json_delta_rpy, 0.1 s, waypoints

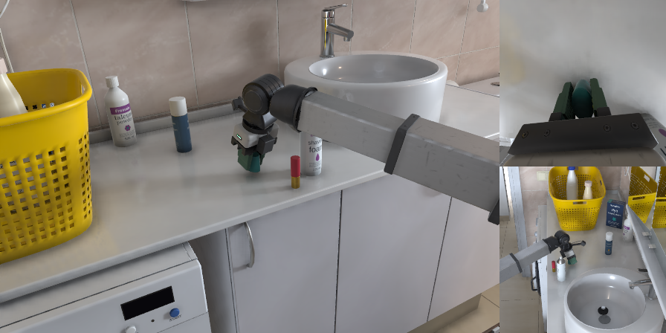R 741 418 37, 33 7 -94, 22 -98 0, 26. Camera -31 768 441, 82 -37 -45, -44 -90 -6

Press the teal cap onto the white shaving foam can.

{"arm": {"position": {"x": -19.7, "y": -13.0, "z": 61.4}, "rotation": {"roll": 0.1, "pitch": -0.4, "yaw": 0.0}, "grip": 0.17}}
